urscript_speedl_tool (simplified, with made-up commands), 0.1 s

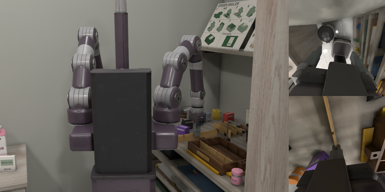R 274 573 1577, 0 100 -1, 37 -1 -93, 3. L -260 472 1696, 0 100 0, 100 0 2, 94. Base. Camera 605, 0 22 97, 100 1 0

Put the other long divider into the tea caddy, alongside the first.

right: speedl(in_tool([0.001, 0.001, -0.100, 0.00, 0.00, 0.00]), a=5)
right: rq_move(255)
left: speedl(in_tool([0.000, 0.000, 0.000, 0.00, 0.00, 0.00]), a=5)
left: rq_move(0)
set_base([0.000, 0.000, 0.00])
